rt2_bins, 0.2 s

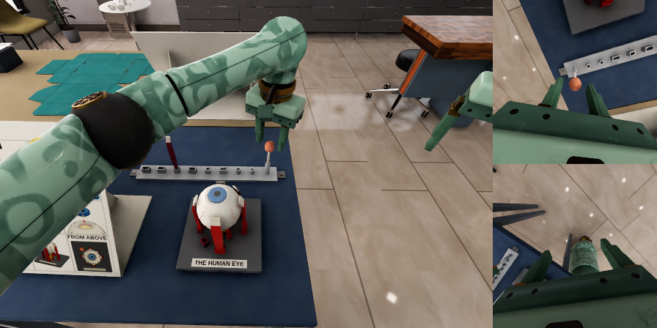R 455 -353 220, 1 -1 -100, -56 -83 0, 93. L 584 -42 127, -1 1 -100, 49 87 1, 44. Base. Camera 180 2 489, 67 2 -74, 3 -100 0

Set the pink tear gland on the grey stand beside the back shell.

0 128 128 128 128 128 128 39 127 128 121 127 128 128 152 128 128 128
